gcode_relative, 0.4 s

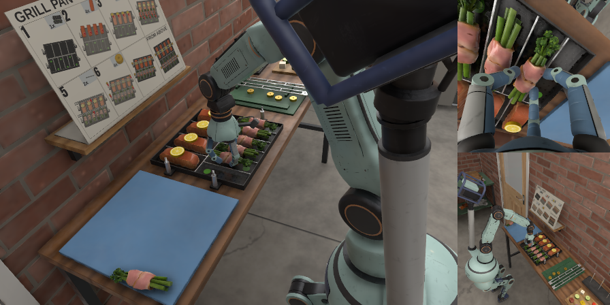R 376 -167 42, -1 0 -100, 11 99 0, 39, tips 0 -33 147, 21 12 147, -21 12 147. Base. Camera 24 550 692, 34 -71 -62, -93 -36 -10

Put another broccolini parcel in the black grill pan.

G91 G1 X0.5 Y-0.3 Z-8.7 A0.0 B0.0 C0.0 S38.3
M100 (thumb) 0.0 -3.7 1.2
M100 (index) 3.0 3.2 1.4
M100 (middle) -3.7 3.6 1.3
